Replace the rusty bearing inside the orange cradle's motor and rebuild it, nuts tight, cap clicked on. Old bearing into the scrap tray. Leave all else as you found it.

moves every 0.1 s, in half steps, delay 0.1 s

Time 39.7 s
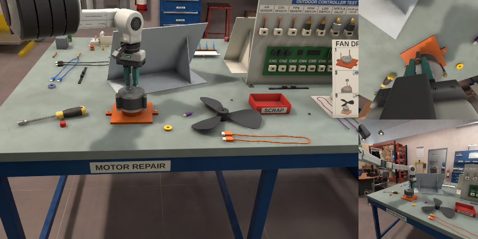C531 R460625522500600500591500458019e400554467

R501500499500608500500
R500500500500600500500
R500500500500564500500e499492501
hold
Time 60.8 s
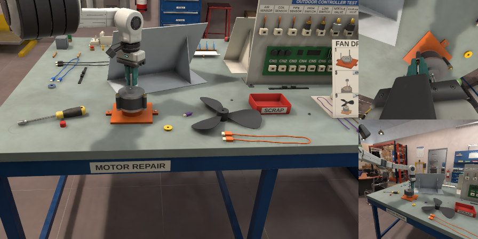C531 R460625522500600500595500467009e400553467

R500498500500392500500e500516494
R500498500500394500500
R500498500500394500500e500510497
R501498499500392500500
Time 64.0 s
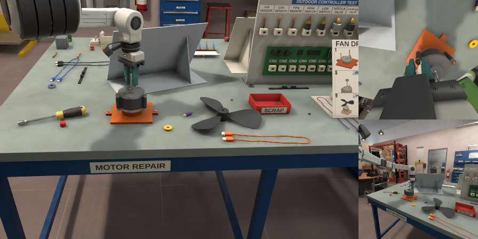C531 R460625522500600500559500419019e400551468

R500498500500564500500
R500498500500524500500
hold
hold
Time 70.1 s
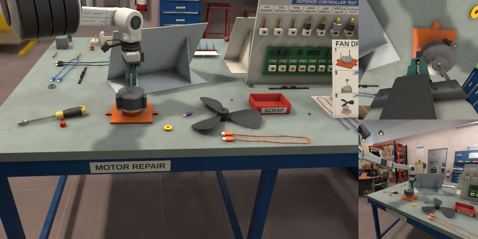C531 R460624522500600500533500406009e400550468

R500498500501476501500
R500498500501434501500
R500498500500404500500e500508497
R500498500500394500500
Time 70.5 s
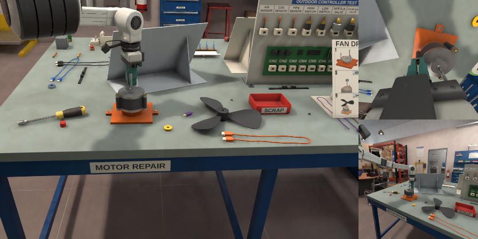C531 R460624522500600500553500415009e400551468

R500498500500394500500
R500498500500392500500e499510496
R500498500500392500500
R500498500500392500500e500510497
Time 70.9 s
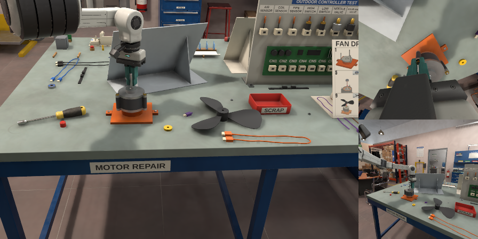C531 R460624522499600500597501476009e400554467

R500498500500394500500
R500498500500394500500
R500498500501392499500e500514494
R500498500501392499500
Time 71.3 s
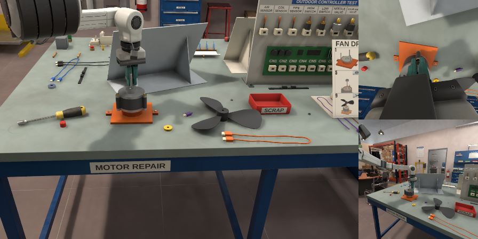C531 R460624522500600500580501560009e400557466

R500498500500392500500e502514496
R500498500500392500500
R500498500500392500500e503516494
R500498500500392500500
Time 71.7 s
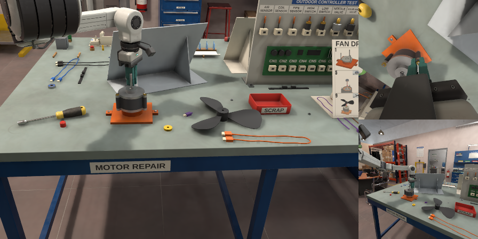C531 R460624522500600500514500599009e401561465

R500498500500416500510
R501498501500458500500
hold
hold
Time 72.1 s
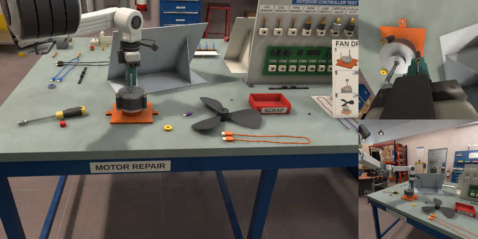C531 R460624522500600499466500594010e401563464

hold
R500500497
R500500497500524500500e493488501
R500500497500566500500
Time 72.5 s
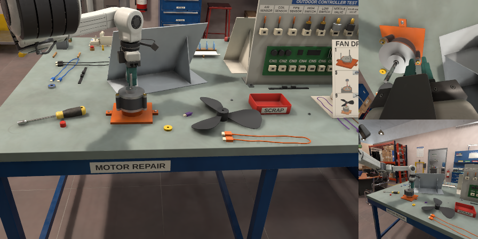C531 R460624522500600500468500595019e401562464

R500498500501596499500
R500500500500606500500e496482504
R500500500500608500500
R500498500500608500500
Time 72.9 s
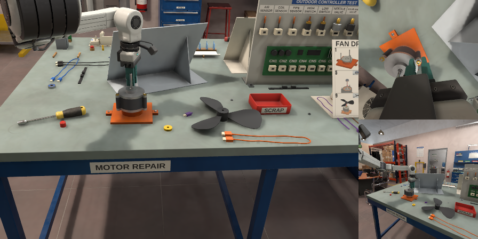C531 R460624522500600500525500597019e400560465

R500500500500606500500e497482506
R500500500500606500500
R500498500500608500500
R501498499500608500500e498486504
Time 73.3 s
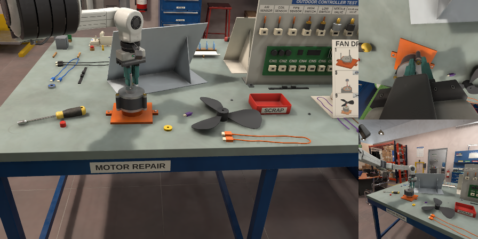C531 R460624522500600500591500542019e400556466

R501498499500608500500
R500500500500608500500e500482506
R500500500500606500500
R500498500500606500500
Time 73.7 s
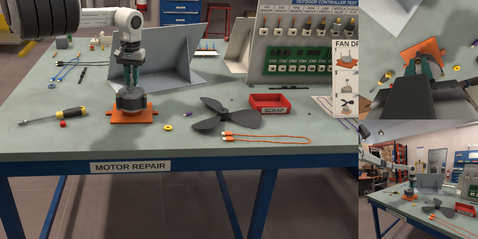C531 R460624522500600500594500465019e400552467

R499500499500608500500e498486504
R500500500500608500500
R500498500500584500500
R500498500500542500500
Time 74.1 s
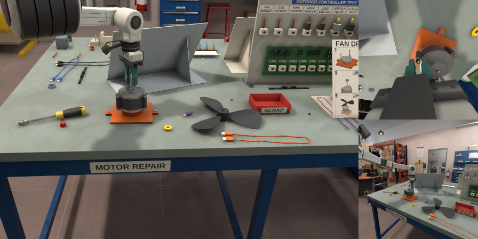C531 R460624522500600500543500410019e400550468

hold
hold
R500500500500498500481
hold
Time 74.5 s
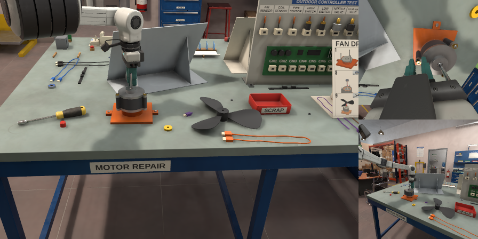C531 R460624522500600500534500406019e400550468

R501500499500500500500
R501500499500494500500
R500498500500456500500e499500499
R500498500500416500500
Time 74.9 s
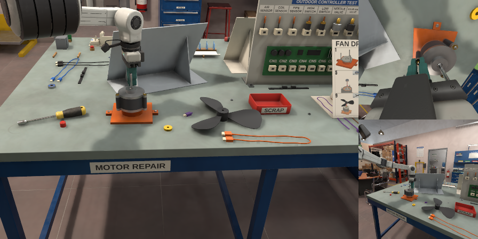C531 R460624522500600500545500411009e400551468

R500498500500398500500e500510497
R500498500500394500500
R500498500500392500500e499510496
R500498500500392500500
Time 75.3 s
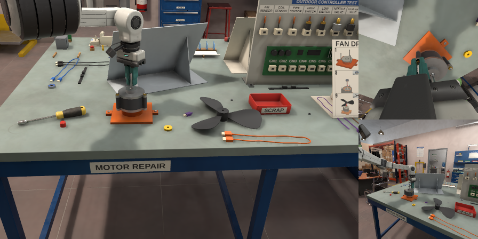C531 R460624522500600500595500467009e400553467

R500498500500394500500e499510496
R500498500500394500500
R500498500500392500500e502514496
R500498500500392500500
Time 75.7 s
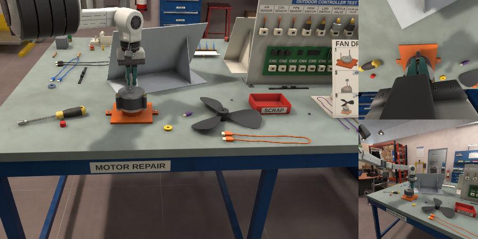C531 R460624522500600500594500534009e400555467

R501498499500392500500e500512494
R501498499500392500500
R500498500500394500500
R500498500501394499500e500516494
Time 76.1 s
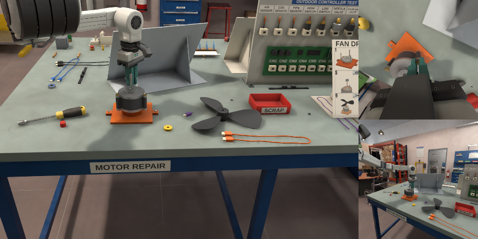C531 R460624522500600500542500591009e400558466

R500498500501392499500
R500498500500400500510
R500498500500436500500e503508497
hold
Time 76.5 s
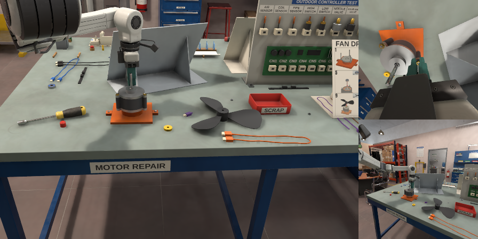C531 R460624522500600500468500595012e401563464

hold
R501500499500508500500
R501500499500544500500
R500498500500584500500
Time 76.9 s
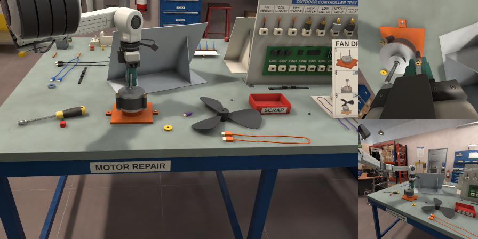C531 R460624522500600500479500598019e401562464

R500498500500602500500e496480507
R501500499500606500500
R500500500500608500500e494478506
R500500500500608500500
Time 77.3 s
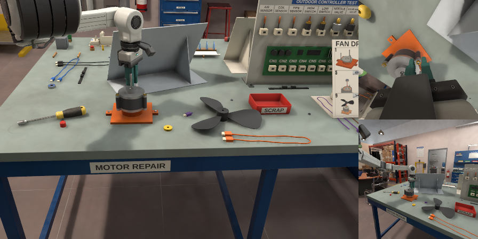C531 R460624522500600500553500585019e400558466

R500498500500608500500
R501498499500608500500e498484504
R500500500500606500500
R500500500500606500500
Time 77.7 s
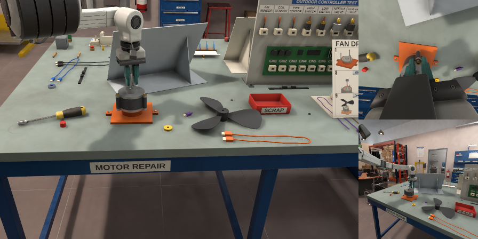C531 R460624522500600500597500523019e400555467

R499500499500608500500e497482506
R499498499500608500500
R500498500500606500500
R501500499500606500500
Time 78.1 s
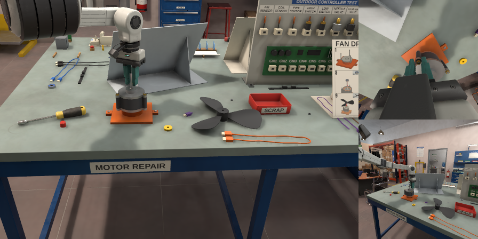C531 R460624522500600500585500448019e399552467

R500500500500608500500e501486504
R500498500500600500500
R500498500500564500500
R500500500500524500500
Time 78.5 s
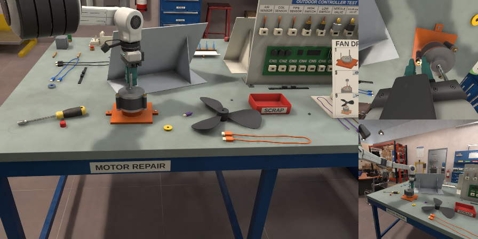C531 R460624522500600500535500406019e400550468

hold
hold
R501498499500500500481
hold
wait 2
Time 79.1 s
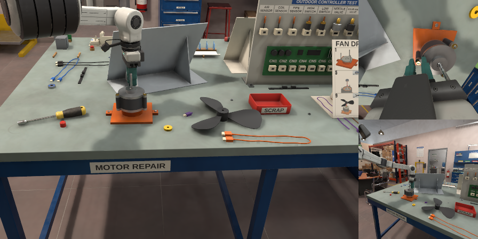C531 R460624522500600500533500406019e400550468

hold
hold
hold
hold
R499500499500492500500
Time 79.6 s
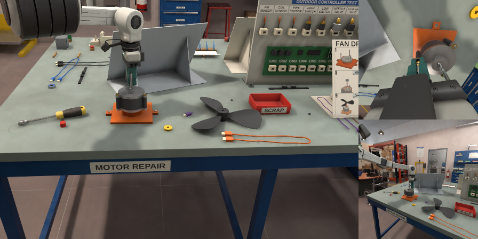C531 R460624522500600500533500406009e400550468

R499500499500456500500
R499500499500418500500e499504499
R499500499500398500500
R499500499500392500500
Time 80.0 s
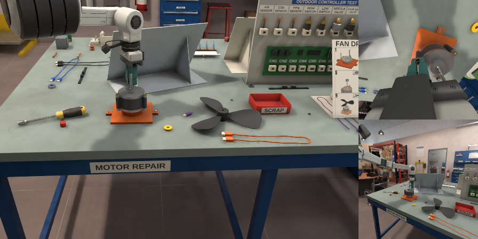C531 R460624522500600500567500426009e399551468

R499500499500392500500e500512497
R500500500500392500500
R500500500500394500500
R500500500499394499500e502512496
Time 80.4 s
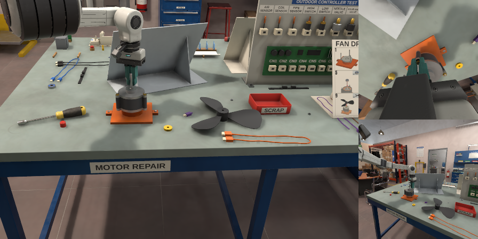C531 R460624522500600500600500496009e400554467

R501500499499392499500
R501500499500392500500
R501500499500392500500e502514496
R501500499500392500500
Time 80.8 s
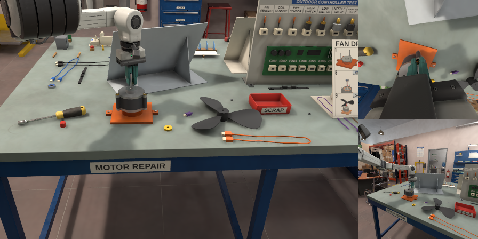C531 R460624522500600500580500560009e400557466

R500500500500394500500
R500498500500394500500e503518494
R501498499501392499500
R501498499501400499510e502514496
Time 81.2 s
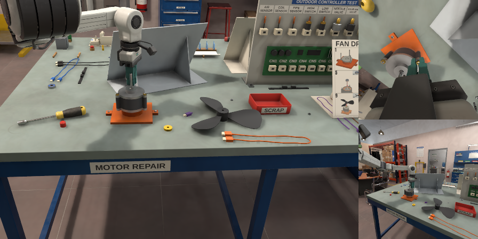C531 R460624522499600500504500600009e401561465

R501498501500436500500
R501500501500476500500
hold
hold
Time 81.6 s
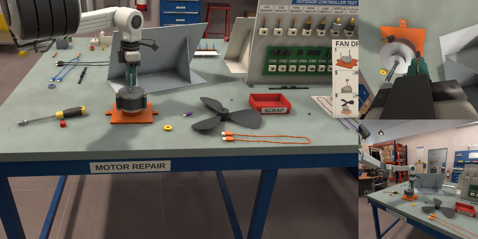C531 R460624522499600500466500594010e401562465

hold
R499498499500508500500
R499498499500544500500
R500498500500584500500e496484504
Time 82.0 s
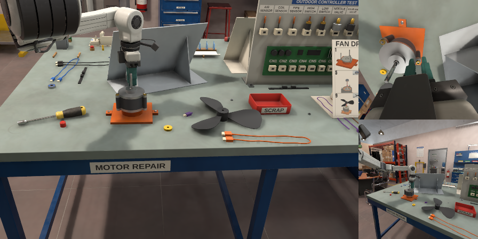C531 R460624522499600500472500596019e401562465

R501500499500602500500
R501500499500606500500e497482506
R500500500500608500500
R500498500500608500500e497480506
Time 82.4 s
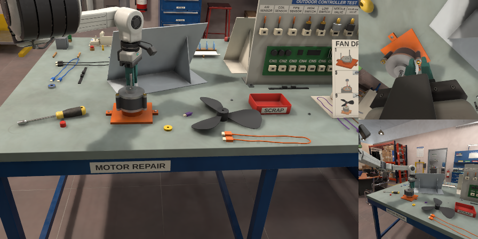C531 R460624522500600500544500590019e400558466

R500500500500608500500
R500498500500608500500
R499500499500606500500e497482506
R500498500500606500500
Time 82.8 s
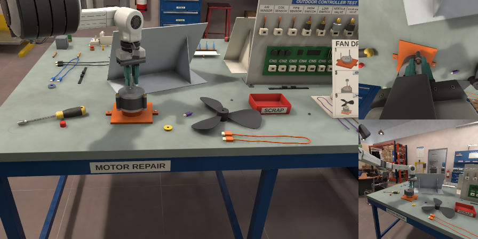C531 R460624522500600500595500532019e399555467

R500498500500608500500
R501500499500608500500e501488504
R500500500500606500500
R500498500500606500500
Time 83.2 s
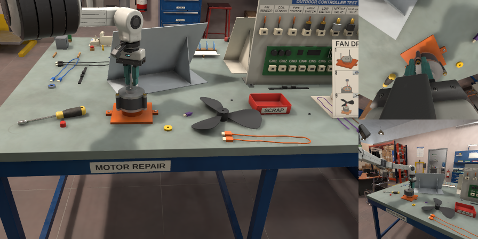C531 R460624522500600500594500465019e399552467

R500500500500608500500e503490506
R499498499500600500500
R499500499500564500500
hold
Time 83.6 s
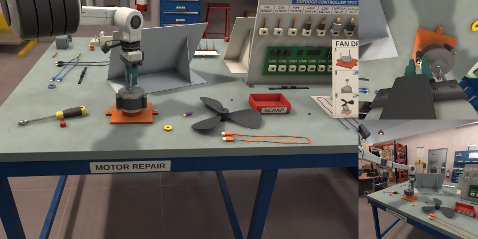C531 R460624522500600500538500407019e399550468

R500500500500504500500
hold
hold
R500498500500500500481
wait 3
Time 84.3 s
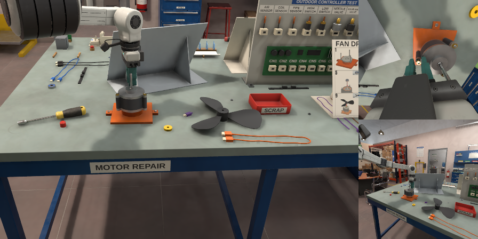C531 R460624522500600500533500406019e399550468

hold
hold
hold
hold
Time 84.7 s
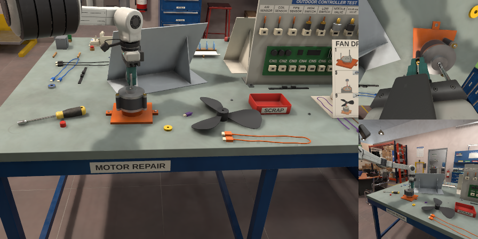C531 R460624522500600500533500406009e399550468

R500500500501492501500
R500500500501454501500e500498500
R500500500500414500500
R500500500500394500500
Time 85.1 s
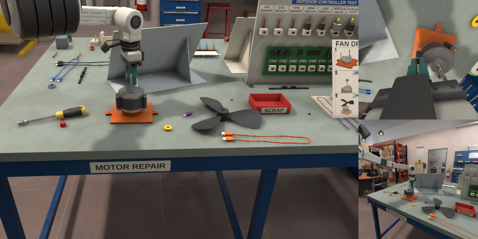C531 R460624522500600500561500421009e399551468

R500500500500390500500e500510497
R500500500500390500500
R500500500500390500500
R500500500500388500500e500510497
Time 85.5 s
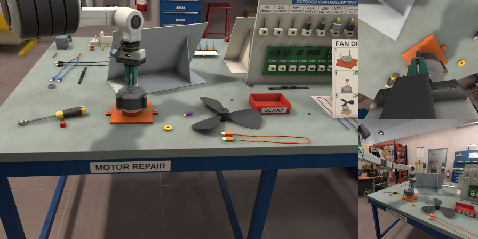C531 R460624522500600500599500489009e400554467

R500500500500388500500
R500500500500390500500
R500500500500398500500e500514494
R500500500500434500500
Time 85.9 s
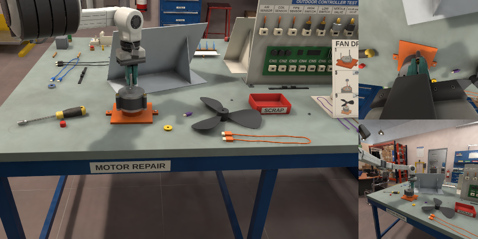C531 R460624522500600500583500556009e400556466

R500500500500474500500
hold
hold
R500482500
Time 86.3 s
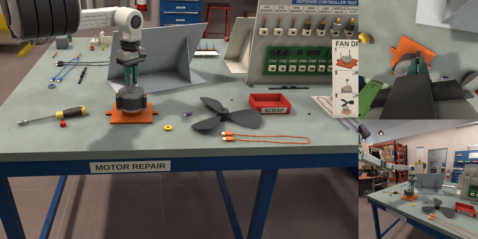C531 R460624522500600500570500572009e400557466

R499464499
R487454490
R474460478
R451474461
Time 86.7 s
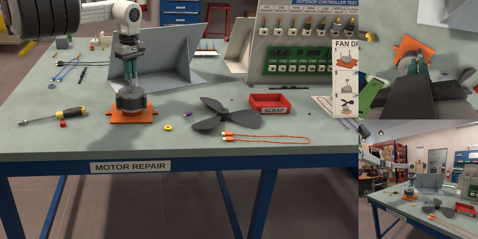C531 R457616520500600500570500572009e396553465

R435492446e429494452
R424510438
R422522436
R424534438
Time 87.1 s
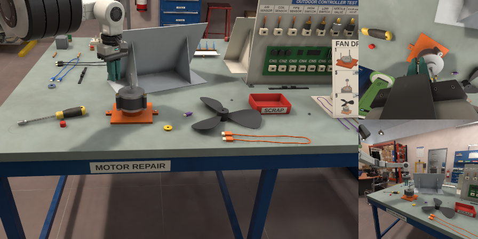C531 R444616509500600500570500571009e384553457

R426542440
R430552445500500500500e452524427
R436562448e460524430
R447570456e472528439
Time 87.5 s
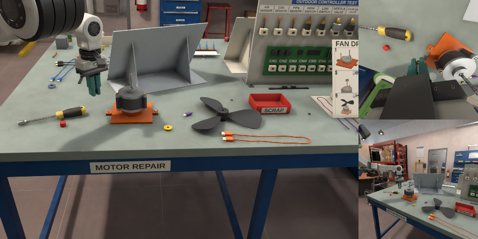C531 R427628496500600500570500572009e370560437

R458574465e484532452
R474570478e496532467
R486560488e505528482
R496546496e507522493
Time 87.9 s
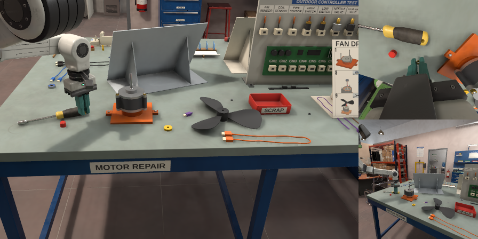C531 R421643490500600500570500572009e369566429

R499534499e506516497
R500524500
R500516500
R500508500
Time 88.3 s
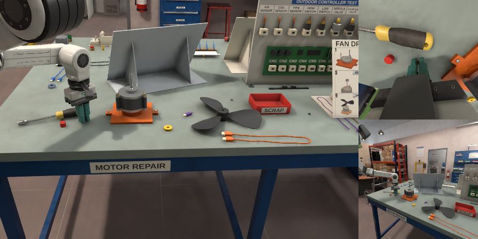C531 R421648490500600500570500572009e369569429

hold
hold
R500500500
hold
hold
hold
R500500500500500500510
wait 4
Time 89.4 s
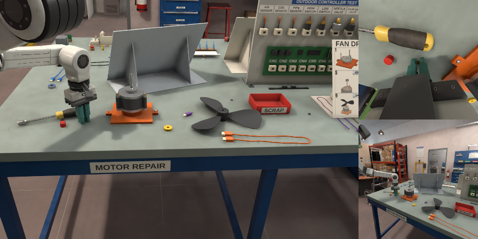C531 R421649490500600500570500572015e370569429

hold
R500492500
R501476499
R506458500500502500500
